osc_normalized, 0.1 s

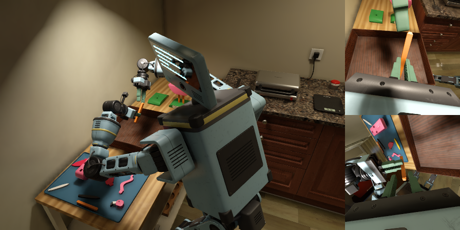R 543 19 304, -45 52 -72, 17 -75 -64, 32. L 513 72 245, 16 -75 -64, -98 -19 -1, 11. Base. Camera -485 662 1010, 63 -54 -56, -67 -74 -3

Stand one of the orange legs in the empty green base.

[-0.031, 0.030, -0.045, 0.000, 0.000, 0.000, 0.42, 0.000, 0.000, 0.000, 0.000, 0.000, 0.000, 0.99, 0.000, 0.000, 0.000]
